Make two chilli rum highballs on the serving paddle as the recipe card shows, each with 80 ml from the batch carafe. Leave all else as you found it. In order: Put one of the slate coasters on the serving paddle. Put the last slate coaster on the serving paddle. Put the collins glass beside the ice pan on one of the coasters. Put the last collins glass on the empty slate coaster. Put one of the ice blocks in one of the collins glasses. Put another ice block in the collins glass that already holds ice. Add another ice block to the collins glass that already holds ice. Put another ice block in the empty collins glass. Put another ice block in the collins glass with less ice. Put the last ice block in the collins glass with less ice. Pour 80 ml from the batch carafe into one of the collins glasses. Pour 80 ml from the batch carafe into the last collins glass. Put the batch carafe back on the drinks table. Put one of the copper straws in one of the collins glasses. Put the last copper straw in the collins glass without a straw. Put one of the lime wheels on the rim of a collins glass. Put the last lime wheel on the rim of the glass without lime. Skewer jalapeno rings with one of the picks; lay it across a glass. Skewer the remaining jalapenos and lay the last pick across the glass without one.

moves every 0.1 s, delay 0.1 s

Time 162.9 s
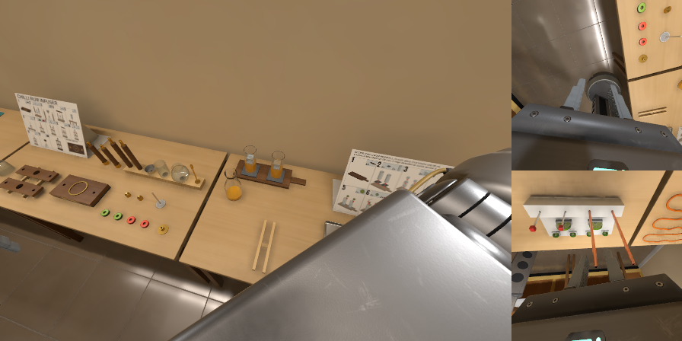C551 R687660279501588453600500501030e640550310 L361612273500600500569500572042e355525215 E470551

hold
R500499500500500500470
R500500500
hold
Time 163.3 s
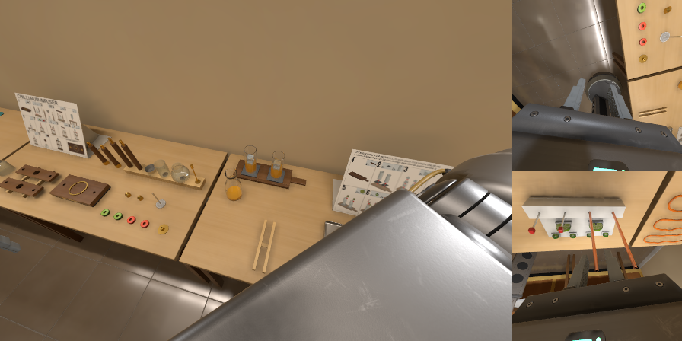C551 R688661279501588453600500501027e640551310 L361612273500600500569500572042e355525216 E470551

hold
hold
hold
hold
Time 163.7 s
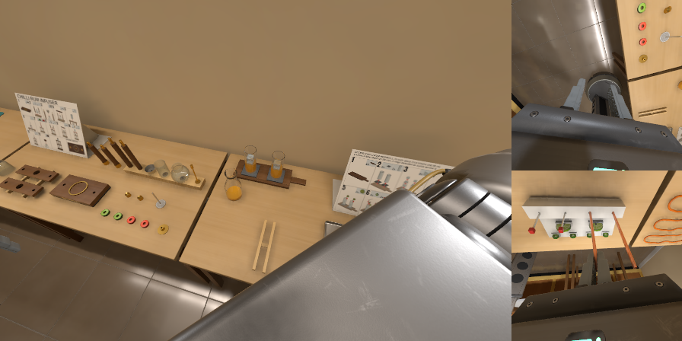C551 R687661279501588453600500501005e640551310 L361612273500600500569500572042e355525216 E470551

hold
R500484500
R500469500
R499461502
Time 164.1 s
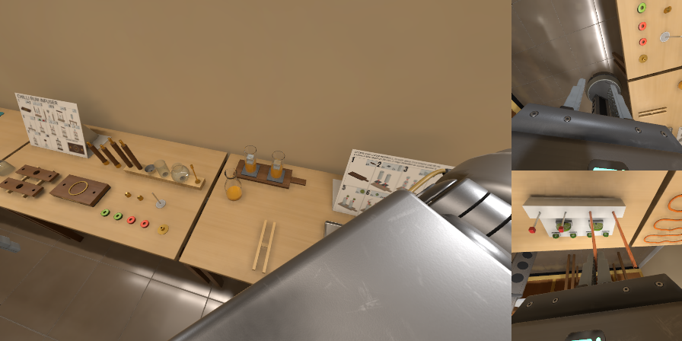C551 R687659279501588453600500501005e640549310 L361612273500600500569500572042e355525215 E470551

R496466506
R490478519
R484491532500501500500
R476499542499506500500
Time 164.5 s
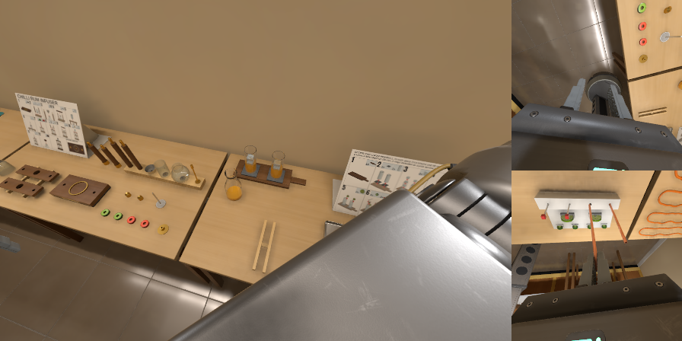C551 R686646283501589454600499501005e639535311 L361612273500600500569500572042e355525216 E470551

R469500545499512500500
R463498544500520500500
R458495541500526501500
R457493538500528501500
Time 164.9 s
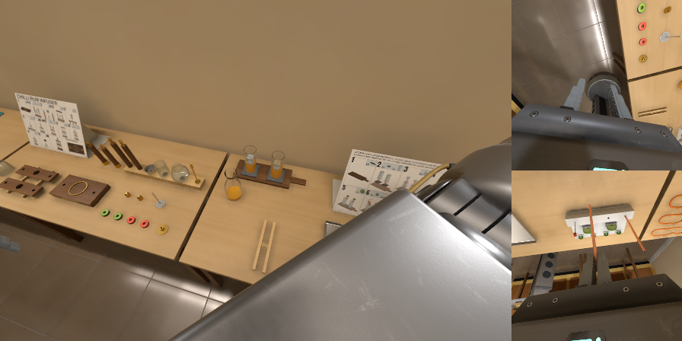C551 R673645300494588454599499485005e636532313 L361612273500600500569500572042e355525215 E470551

R457492538500529500500
R456492538500529500500
R455492538500530501500
R455491536500529501500
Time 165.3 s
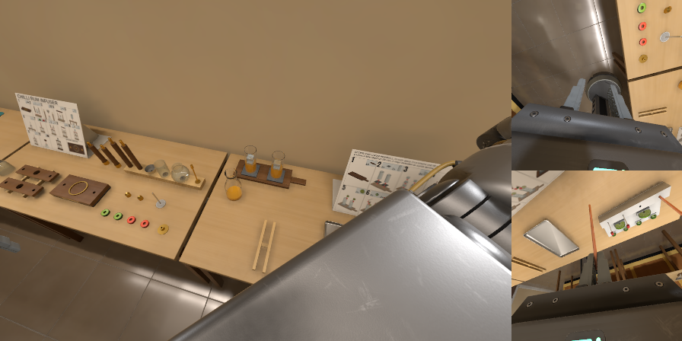C551 R655642316476589460584499446005e636530313 L361612273500600500569500572042e355525216 E470551

R455490535501529501500
R455490535501530500500
R455490535500530500500
R456490535500529501500
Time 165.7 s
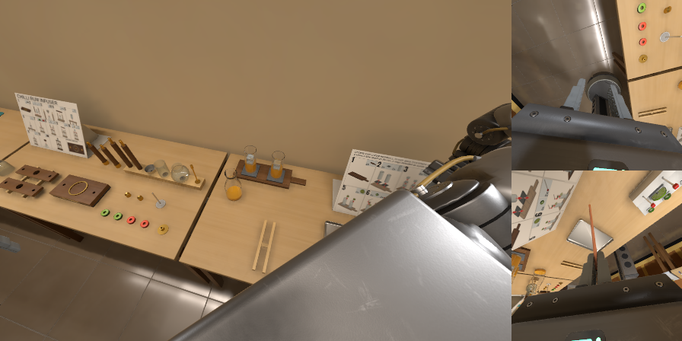C551 R638639329463589472559500419005e639527307 L361612273500600500569500572042e355525215 E470551

R456490535500529501500e509503482
R455489535500529500500
R455489534500530500500
R455489534501530500500
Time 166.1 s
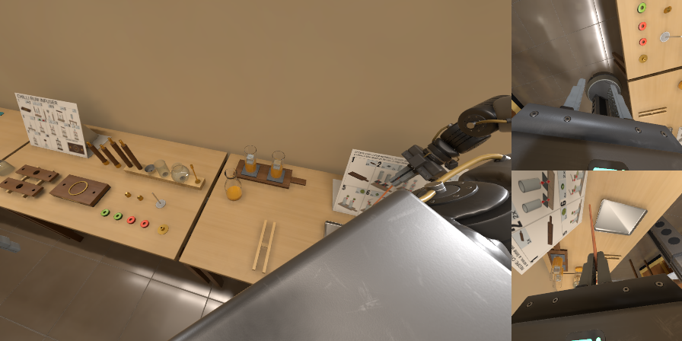C551 R617634345454589492516499401005e642528301 L361612273500600500569500572042e355525215 E470551

R456489534501529501500
R456488534500529501500
R455489534500529500500
R456489533500527500500
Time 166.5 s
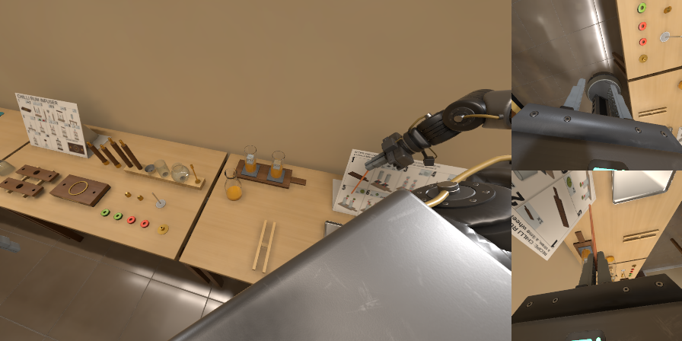C551 R598629359455588512474500404005e643531300 L361612273500600500569500572042e355525216 E470551

R455489533500526500500
R455489532500524500500
R454489531500523500500
R455489531500523500500
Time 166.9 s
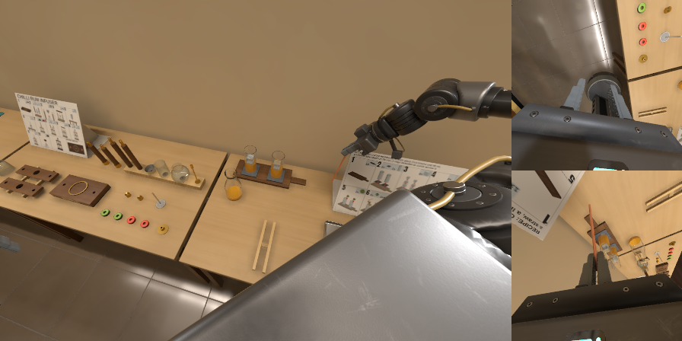C551 R579625373462588528440500420005e640539308 L361612273500600500569500572042e355525216 E470551

R455489531500522500500
R455489531501519500500
R453490530501514500500e459530546
R453491529500509500500e455522544
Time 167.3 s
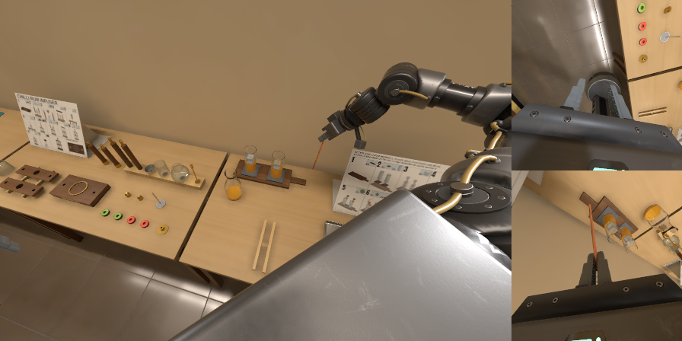C551 R560620385472588538419499442005e629553325 L361612273500600500569500572042e355525216 E470551

R452490528e453513541
R452491527e453502537
R451491528e453492534
R451491528e454484530
